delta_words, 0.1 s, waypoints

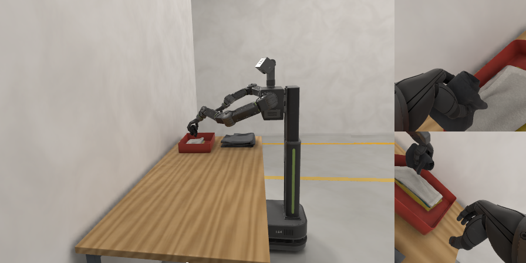R 161 468 2563, -10 99 2, -98 -10 14, 36, tips 12 15 104, 18 64 105, 3 63 105, -11 64 102, -23 66 92. L -65 522 2336, -11 99 2, 98 11 -18, 34, tips 13 -15 104, 18 -60 105, 4 -63 105, -11 -57 102, -23 -58 91. Base. Camera 676, -1 22 98, 100 6 0

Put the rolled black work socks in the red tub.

R right 0 tipaway 0 close 1t500500500i500498500m500500500r500499500l500500500 L left 10 down 8 away 11 cw 1 tipright 1 close 1t500499500i500502500m500500500r500500500l500500500 B500500500
